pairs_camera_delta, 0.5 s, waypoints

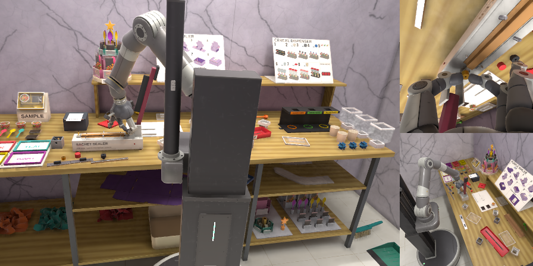R -369 -10 1587, 3 78 62, -74 -40 54, 10, tips 0 -19 158, 30 106 172, 0 14 160, -30 97 176. Base. Camera 739, 7 -91 -40

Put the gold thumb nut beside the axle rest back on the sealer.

position x=+1 y=+1 z=+2 rotation rx=-1.6 ry=+22.4 rz=+9.8 grip=-10 thumb thumb_x=+0 thumb_y=+9 thumb_z=-5 index index_x=+0 index_y=+2 index_z=-1 middle middle_x=+0 middle_y=-14 middle_z=-7 ring ring_x=+0 ring_y=+0 ring_z=+0 | base forward=+0 left=+0 turn_left=+0.0
